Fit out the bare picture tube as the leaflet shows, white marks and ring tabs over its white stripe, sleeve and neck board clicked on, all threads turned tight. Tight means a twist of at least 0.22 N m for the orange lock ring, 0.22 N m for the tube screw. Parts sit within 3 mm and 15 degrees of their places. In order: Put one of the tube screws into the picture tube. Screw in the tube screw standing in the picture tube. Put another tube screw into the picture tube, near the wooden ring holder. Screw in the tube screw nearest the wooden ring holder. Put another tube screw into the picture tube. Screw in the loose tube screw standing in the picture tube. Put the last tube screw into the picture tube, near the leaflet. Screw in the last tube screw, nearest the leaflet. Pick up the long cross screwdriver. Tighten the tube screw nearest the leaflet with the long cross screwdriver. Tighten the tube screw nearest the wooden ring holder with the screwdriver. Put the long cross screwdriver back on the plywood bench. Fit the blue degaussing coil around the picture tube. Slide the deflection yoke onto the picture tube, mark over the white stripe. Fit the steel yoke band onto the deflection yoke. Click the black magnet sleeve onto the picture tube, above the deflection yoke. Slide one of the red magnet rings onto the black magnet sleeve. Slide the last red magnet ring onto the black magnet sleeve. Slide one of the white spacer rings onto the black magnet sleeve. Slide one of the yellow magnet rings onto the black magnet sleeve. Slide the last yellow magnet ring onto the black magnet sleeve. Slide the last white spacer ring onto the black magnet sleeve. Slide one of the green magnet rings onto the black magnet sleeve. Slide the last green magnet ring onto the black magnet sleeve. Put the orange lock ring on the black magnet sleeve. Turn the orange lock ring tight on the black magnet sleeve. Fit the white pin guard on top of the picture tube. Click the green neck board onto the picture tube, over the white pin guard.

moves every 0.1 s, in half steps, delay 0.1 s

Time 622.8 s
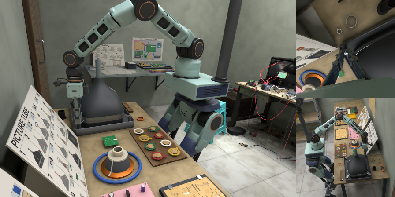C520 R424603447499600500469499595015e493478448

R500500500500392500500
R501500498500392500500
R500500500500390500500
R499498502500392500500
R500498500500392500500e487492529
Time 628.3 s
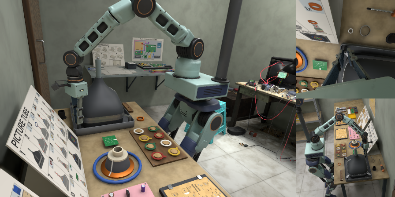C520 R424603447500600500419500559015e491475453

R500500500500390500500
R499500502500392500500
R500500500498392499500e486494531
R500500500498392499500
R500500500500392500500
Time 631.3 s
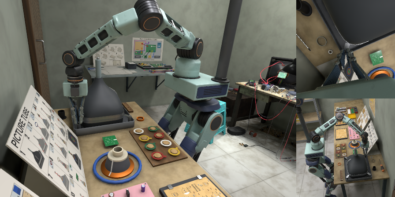C520 R424603447500600500599500515008e499488436

R499500502502602501500
R499500502502562501500
R501500503500522500500
hold
hold
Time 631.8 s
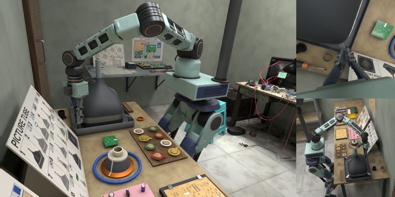C520 R424603447500600500585500447008e501492433

R501500503500454500507
R501500503500406500500e494484512
R499500502500392500500
R499500497500390500500
R501500498500390500500
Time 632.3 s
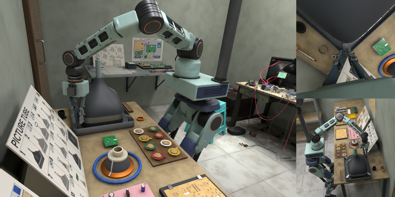C520 R424603448500600500600500500015e499489435

R500500500500390500500e491480518
R500498500500390500500
R500498500500392500500
R500500500500390500500
R500500500498390499500e488482523
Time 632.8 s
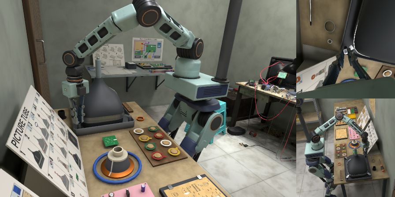C520 R424603447500600500550500587015e496483441

R500500500498392499500
R501500498500392500500
R500500500500392500500
R500500500500392500500
R499500502500390500500
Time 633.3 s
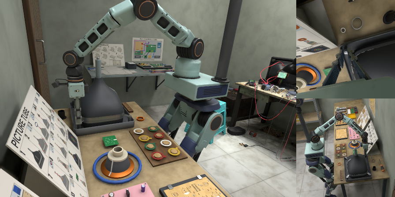C520 R424603447500600500450500587015e492478449

R500498500500390500500e488488528
R500500500500392500500
R500500500500392500500
R500498500500390500500
R500500500498392499500
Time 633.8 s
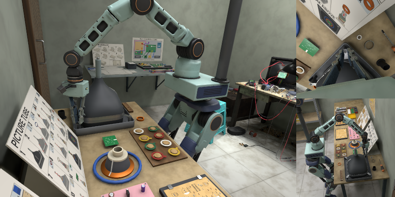C520 R424603447499600500400500499015e489474458

R500500500498392499500e486494531
R500500500500390500500
R501500498500390500500
R499500502500408500492
R499500502500486500500
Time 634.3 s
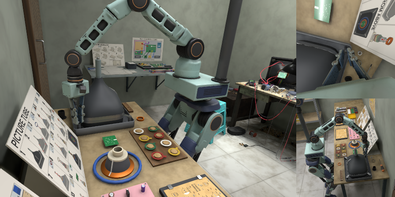C520 R424603447500600500451500413015e485472468

R503500499500566500500
R503500499500604500500
R503500499500610500500e515506461
R501500498500610500497
R501500498500608500500
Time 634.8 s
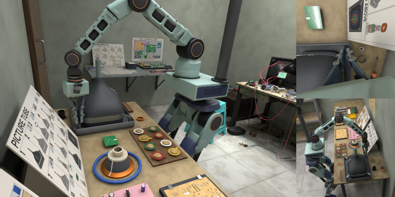C520 R424603448500600500416500446008e486472463

R501500498500610500500e515512461
R499500497500608500500
R499500497500608500500
R499500497500608500500
R499500497502610501500e517518462
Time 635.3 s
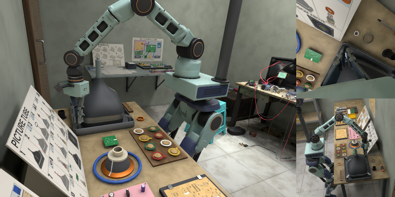C520 R424603448500600500411500546008e490475454

R496500498502610501500
R496500498500608500500
R496500498500608500500e514522469
R496500500502608501500
R496500500502610501500
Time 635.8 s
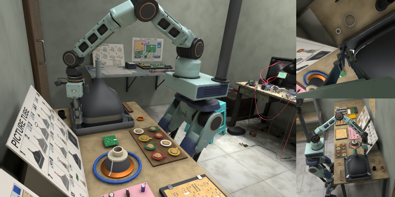C520 R425603447501600500496500600007e494480445

R497500501501610503500
R497500501501608503500e514524473
R496500503502610501500
R496500503502608501500
R498500504502608501500e509526478
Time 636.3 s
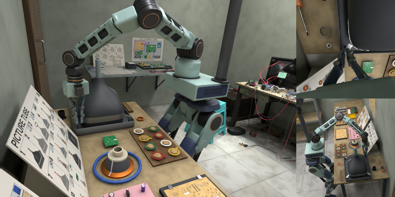C520 R424603447500600500585500553008e498486438

R498500504502610501500
R498500504502608501500
R500500504502602501500
R501500503502564501500e509516487
hold
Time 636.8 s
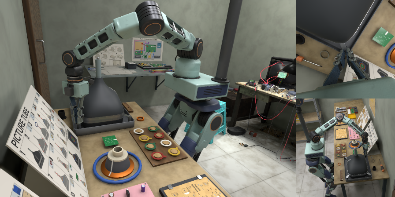C520 R424603447500600500590500456008e500492433

R501500503
hold
R501500503500492500507
R501500503500454500500
R501500503500412500500
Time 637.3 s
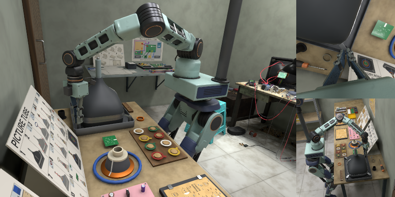C520 R424603447500600500586500449008e501493433

R500500500500392500500e493482514
R500500500500388500500
R500500500500390500500
R500500500500390500500
R500500500500392500500e490480520
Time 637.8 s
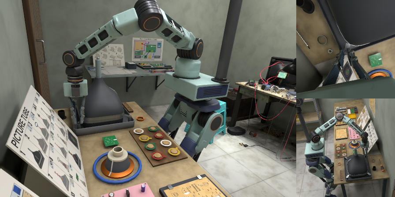C520 R424603447500600500591500541015e498487437

R500500500500390500500
R500500500500390500500
R500500500500392500500
R500500500500392500500e488482523
R500498500500390500500
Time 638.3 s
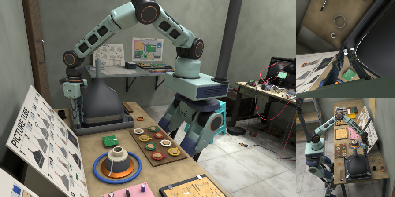C520 R424603447500600500511500599015e495481444

R500500500501390498500
R500500500498392499500
R500500500498392499500e487486529
R500498500500390500500
R501500498500390500500
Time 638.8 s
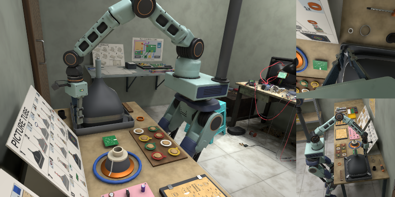C520 R424603448500600500419500559015e491476452

R500500500500390500500
R499500502500392500500
R500500500500390500500e486492531
R500500500498390499500
R500500500498392499500
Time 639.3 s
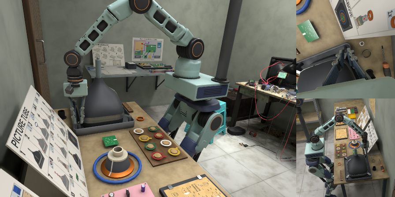C520 R424603447500600500409500459015e487473461

R499498502500392500500
R500500500500408500492
R501500498500484500500e500498500
R500500500500566500500
R500500500500604500500
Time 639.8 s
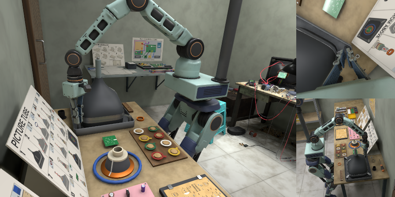C520 R424603447500600500461500408008e484472468

R500500500500612500500
R500500500502608501497e519508458
R500500500502610501500
R500500500500610500500
R500500500500610500500
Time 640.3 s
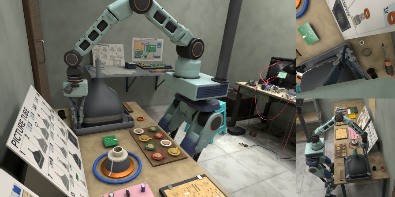C520 R424603447500600500401500485008e488474459

R498500499502610501500e518516460
R498500499503608499500
R498500499500610500500
R498500499502608501500e515518465
R498500499502608501500
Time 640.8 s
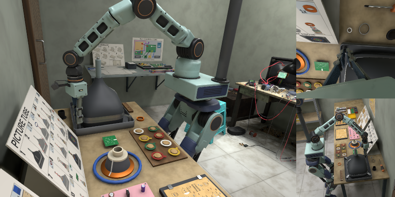C520 R424603447500600500438500579008e492477450

R498500499502608501500
R497500501500608500500e515522470
R497500501502610501500
R497500501502608501500
R497500501502608501500
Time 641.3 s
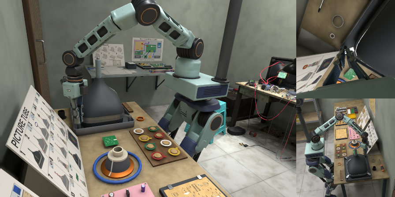C520 R424603447501600500537500593008e496483442

R499500502502610501500e515522474
R499500502502610501500
R499500502502610501500
R499500502502610501500e513524479
R499500502502610501500
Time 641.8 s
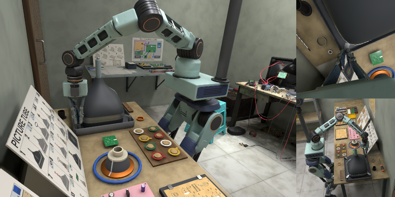C520 R424603447500600500599500515008e499489436

R499500502502602501500
R499500502502564501500
R499500502502520501500
hold
hold
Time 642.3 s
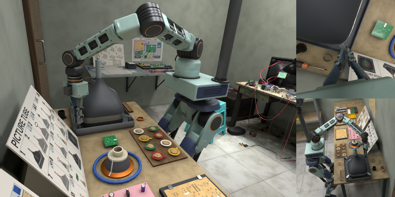C520 R424603447500600500585500447008e501493433

R499500502500454500507e499496502
R499500502500408500500
R499500502500392500500
R503500499500390500500e492478516
R501500498500390500500
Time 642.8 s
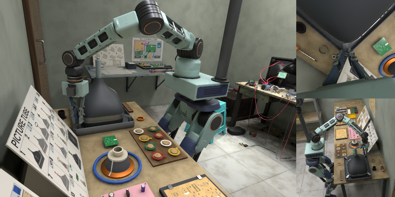C520 R424603448500600500600500499015e499490435

R501500498500392500500
R500500500498392499500e489478521
R502500501498392499500
R501500498500392500500
R500500500500390500500
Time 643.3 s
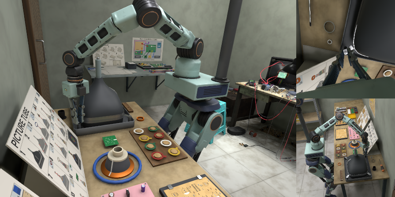C520 R424603447500600500551500586015e497484441

R500500500500390500500e487482525
R500498500500392500500
R500500500500392500500
R500500500500392500500
R500500500500390500500e486486529
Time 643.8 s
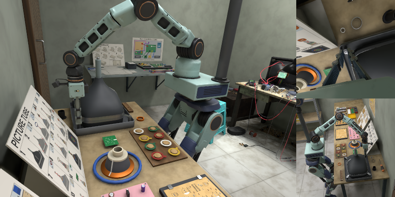C520 R424603447499600500451500587015e493478448

R500498500501392498500
R500500500501392498500
R500500500498406499492
R500498500498484499500e500498504
R500500500500566500500
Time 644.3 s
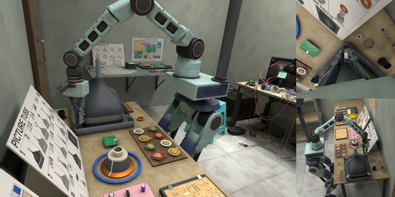C520 R424603447500600500400500506014e489474457

R498502499502602501500
R498502499500610500500
R498502499500612500497e516518463
R498502499502610501500
R498502499502610501500
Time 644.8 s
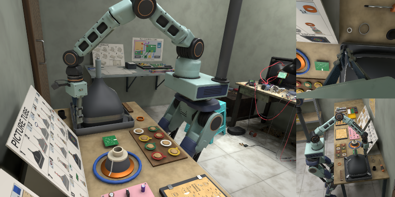C520 R424603447501600500439501579007e492478449

R498502499502610501500
R498502499502610501500
R498502499502610501500e515526470
R500504500500608500500
R500504500500608500500
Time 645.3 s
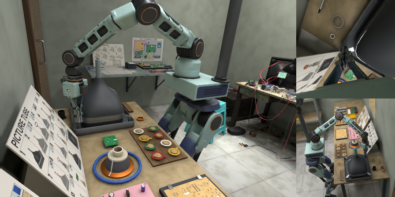C520 R424602447500600500538500593000e496483441

R501504503502608501500e514526473
R501504503502608501507
R502504501500608500500
R500504500500610500497e509528478
R500504500501610498507
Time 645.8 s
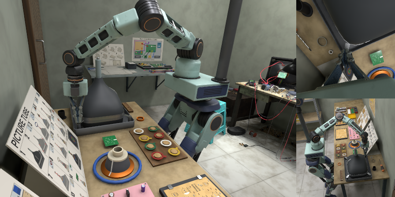C520 R424602447500600500599501515000e499489436

R500504500501600498518
R500504500500562500500
hold
hold
hold
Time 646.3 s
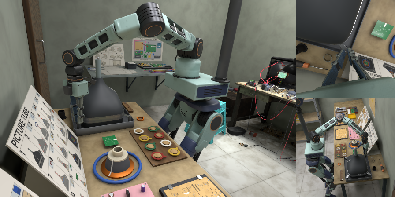C520 R424602447500600500585500447017e501493433

hold
R500482500503496499500
R497458501504490500500e513484497
R486438506506480501500e511480501
R471432517510472503526
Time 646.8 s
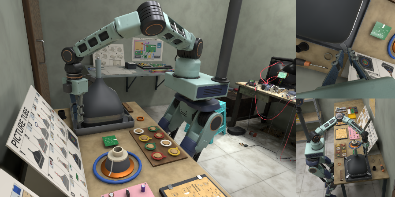C520 R424598447500600501587501450018e502491432

R450442528512468504500
R437462535510466503500
R426484541510466503500
R425500543511468505500
R423510542510468507500
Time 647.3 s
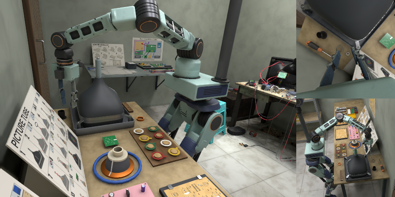C520 R410585455495599510597507478044e496490438

R424516540510468507500e458536530
R426522541507468508500e460538531
R426528539506466510500
R427530537508468511500
R427534537508468511500
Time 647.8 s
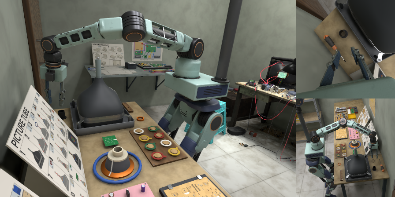C520 R389590467485598516599513510044e484500448

R430538536505468512500
R435538535504470511500
R452532523503476508500
R470524514501484507500
R486514506502492505500
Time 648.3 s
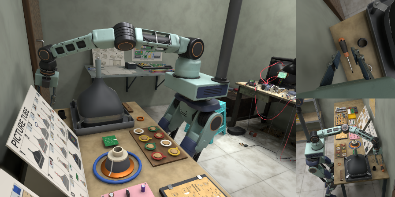C520 R371599476474595516591519538044e474510459

R496504500501498503500
hold
R500500500
hold
hold
R494520504
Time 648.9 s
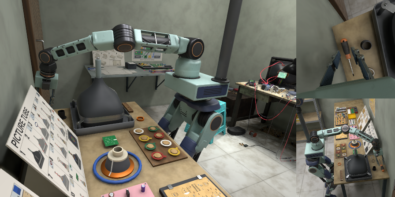C520 R370601476471594515589521541044e474511460

R487542507
R487552509
R486546506
R487540507
R488534505
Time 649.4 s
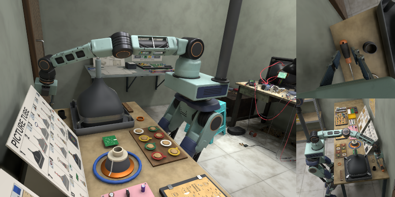C520 R367611478471594516589520541044e471520465

R494518504
hold
hold
R499500497500498500460
R499500497500498500460
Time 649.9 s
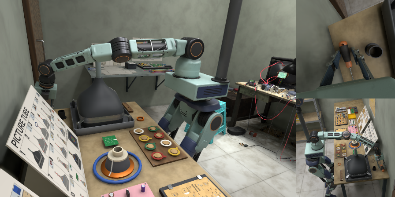C520 R365615479471594515589521541044e470524469

R500500500500500500460
R500500500500500500463
hold
hold
hold
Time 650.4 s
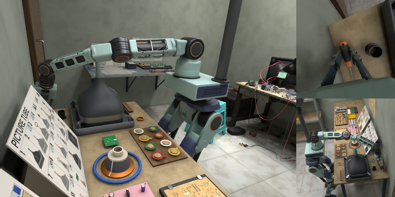C520 R365615479471594515589521542031e470524469

hold
R504478497500496500500
R507454495500490500500
R507434495502478501500e514440467
R506432496506468501500
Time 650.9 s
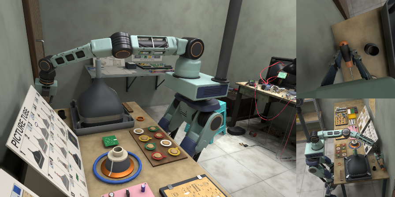C520 R366609478470594514586521547031e471519466

R506430496506464501500
R507428495506464501500
R508428493506464501500
R509430491506464501500
R513432488504464500500
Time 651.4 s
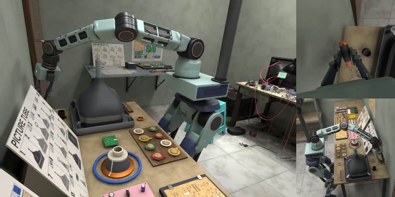C520 R368589477464593508564519574031e476500460

R515432488504464500500
R519434485505464503500e523440498
R521436481505464503500e528440498
R524436479504464502500e529440504
R530440477504464502500
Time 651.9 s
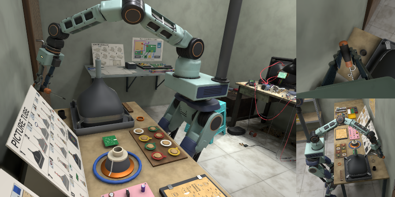C520 R373571472460592499534516593031e483482460

R533444474503464504500
R536446469503464504500
R540452466503464504500
R543456464503464504500
R546462463503462504500
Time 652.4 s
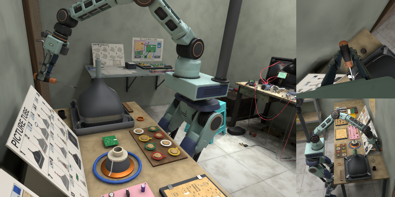C520 R383556464458590488499513599031e493465463

R549468460503462504500
R553474457500464504500
R554478456500464504500
R553486457500464504500
R553494457500464504500e526474515
